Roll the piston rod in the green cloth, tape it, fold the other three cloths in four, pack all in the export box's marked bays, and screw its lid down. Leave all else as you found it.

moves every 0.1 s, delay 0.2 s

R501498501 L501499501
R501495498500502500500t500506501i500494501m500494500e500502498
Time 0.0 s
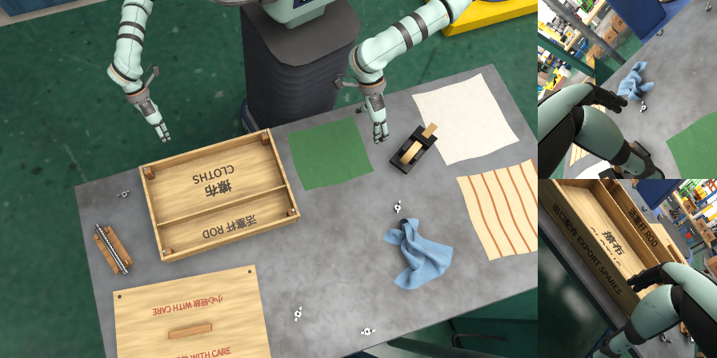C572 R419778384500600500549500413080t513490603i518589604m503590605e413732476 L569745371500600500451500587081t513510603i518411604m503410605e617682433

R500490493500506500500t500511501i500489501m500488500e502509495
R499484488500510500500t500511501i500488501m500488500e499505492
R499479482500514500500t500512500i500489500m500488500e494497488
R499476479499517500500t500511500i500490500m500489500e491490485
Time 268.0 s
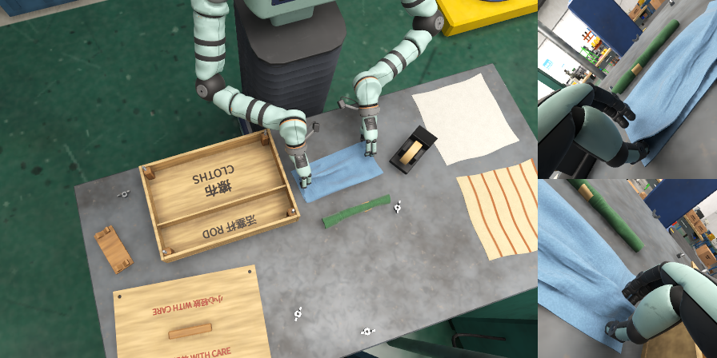C572 R529802353501600496528496404031t512517604i518562605m503561605e457768414 L581802378506595469480531593031t513483604i518439605m504440605e625758466

Lt500503501
hold
hold
Lt500503501
L500500501
Lt500503501
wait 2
R500495502 L499496503
R499490503 L499492506t500503500
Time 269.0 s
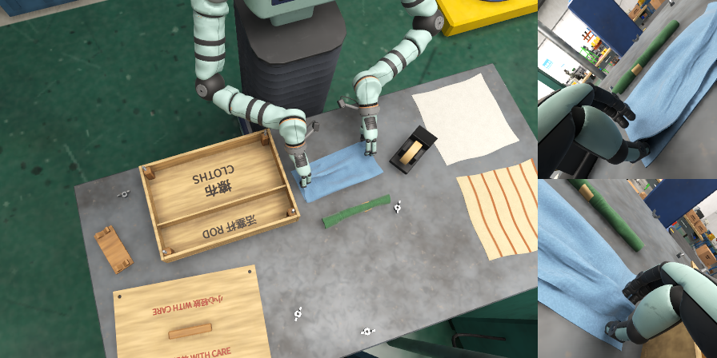C572 R529802354501600496528496404031t512517604i518562605m503561605e457768414 L581801378506595470480531593030t513482605i518439605m504440605e625758466

R498485505 L498486508t500501500
R498482507500499500500 L497482510500501500500t500498499
R499480507500496500500e497497496 L497481511501502500500t500497499
R500480506501494500500e496495493 L499480510501504500500e511490500
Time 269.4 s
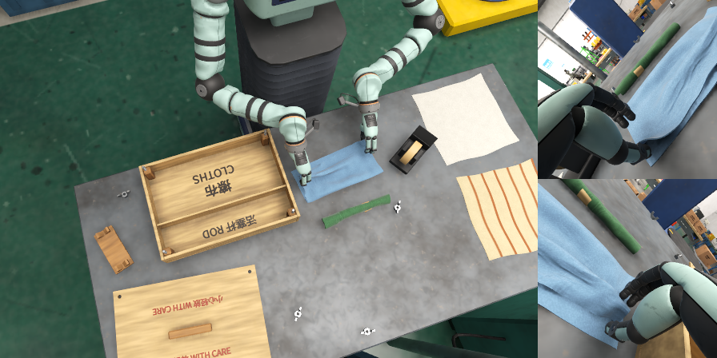C572 R528798355501600496528496404031t512517604i518562605m503561605e456768415 L580797380506595470480531593033t513485605i518439605m504440605e626757468

R502481505501492500500 L500480510502505500500e514486500
R502481505501490500500 L500481510502506500500
R502480505501490500500 L501481510502507500500
R502481506500490501500 L501481510502507500500
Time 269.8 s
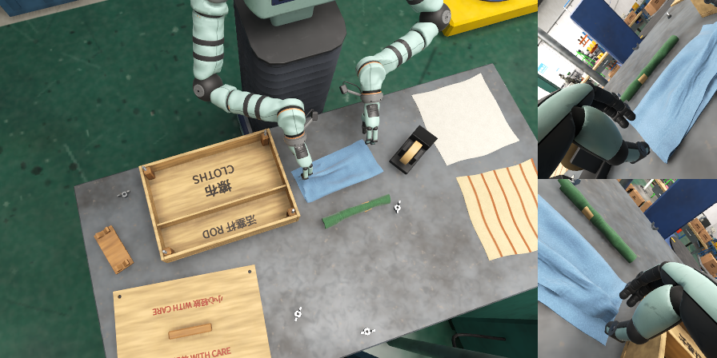C572 R529789357501600497540497408031t512517604i518562605m503561605e454766412 L580788385504596472487529595030t513482604i518439605m504440605e632753469

R501485505500493501500 L500485508502505500500
R500490502501496500500 L500490505
R500495501 L500495502501501500500
R500498501500499500500
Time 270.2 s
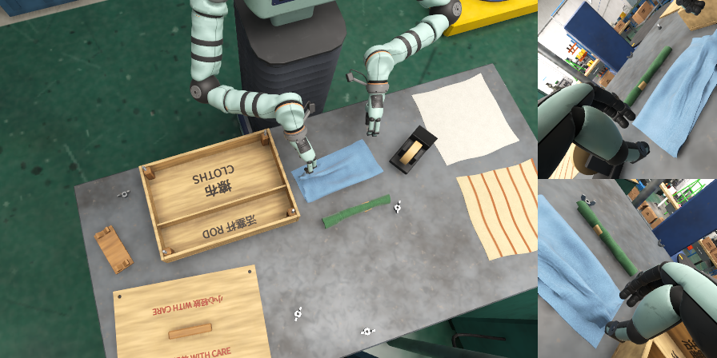C572 R530783359501600498549497413031t512517604i518562605m503561605e454764409 L580783388502596474494526596030t513482604i518439605m504440605e636748470

hold
hold
R500502499500501500500t500503500i500498500m500498500 L499498501
R500507497500503500500m500499500
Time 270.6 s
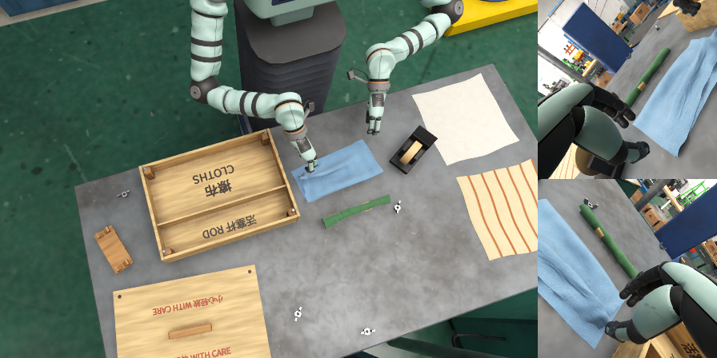C572 R530782359501600498550498414031t512517604i518562605m503561605e454764409 L580782388502597474494526597030t513482604i518439605m504440605e636748470

R500511495500505500500t501508499i500496500m500498500
R500515493501506500500t500501500i501500500m501500500
R501516492501506500500t500504499i500498500m500498500
R501516493500505500500t500497500m500499500
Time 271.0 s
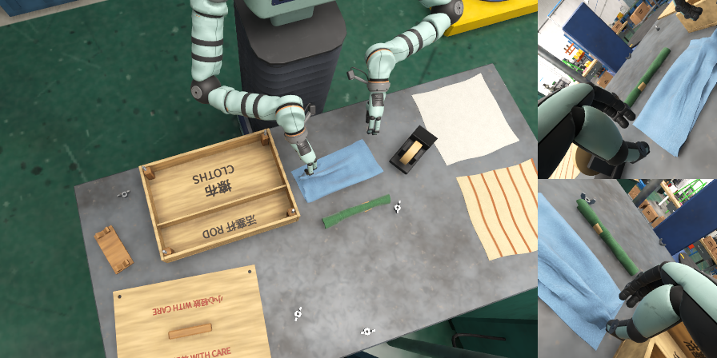C572 R530787357501600498546498411025t513522604i518559605m503560605e455764410 L580782388502597474494526596030t513482604i518439605m504440605e636748469

R500516493500505500500i500499500
R500516494500505500500
R500517497500503500500
R500517499
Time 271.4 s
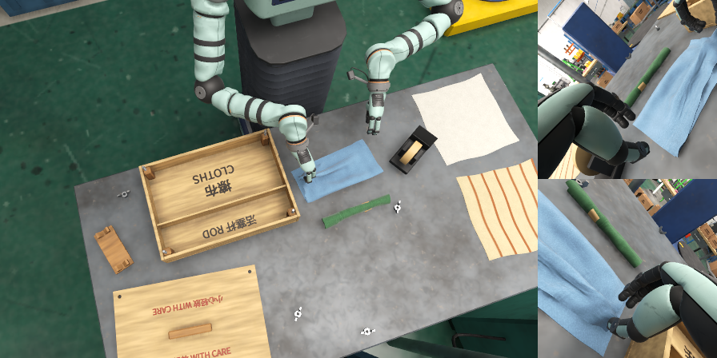C572 R530795353500600499537499407025t513520604i518558605m503559605e457765411 L580782388502597474494526596030t513482604i518439605m504440605e636748469

R500512500
R500507501
hold
hold
